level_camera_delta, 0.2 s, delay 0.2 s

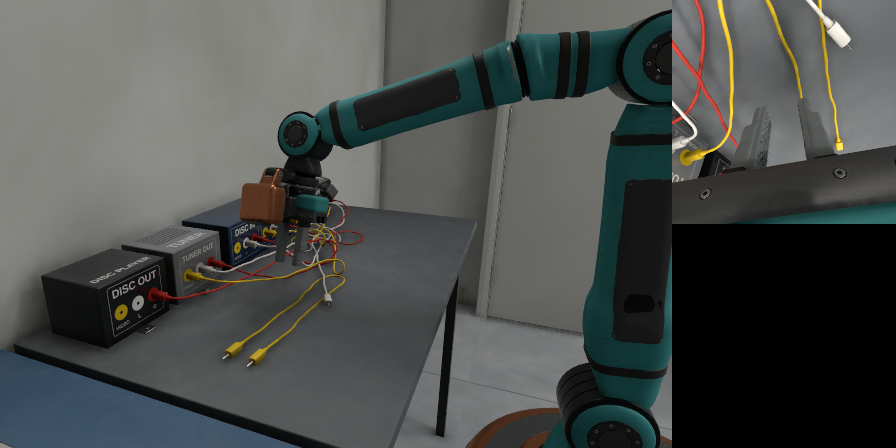R -86 309 789, -14 96 -23, 87 1 -49, 28. Camera 1198, 0 29 96, 100 -1 0

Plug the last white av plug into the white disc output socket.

R569510501500431499500
